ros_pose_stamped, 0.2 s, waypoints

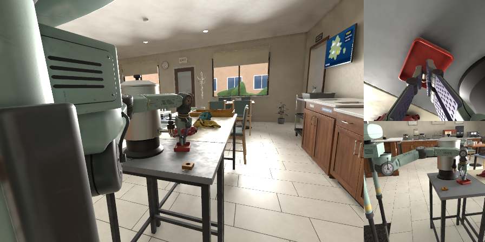R 895 132 52, 13 14 -98, -69 72 0, 6. Base. Camera 58 -265 338, 89 42 -18, 42 -91 -5
pose: {position: {x: 0.8948, y: 0.1316, z: 0.0520}, orientation: {x: -0.373, y: 0.923, z: 0.038, w: 0.088}}
gripper: {position: 0.0064}
base: {forward: 0.0000, left: 0.0000, turn_left: 0.000}

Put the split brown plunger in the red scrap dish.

pose: {position: {x: 0.8946, y: 0.1318, z: 0.0468}, orientation: {x: -0.373, y: 0.923, z: 0.038, w: 0.089}}
gripper: {position: 0.0276}
base: {forward: 0.0000, left: 0.0001, turn_left: 0.000}
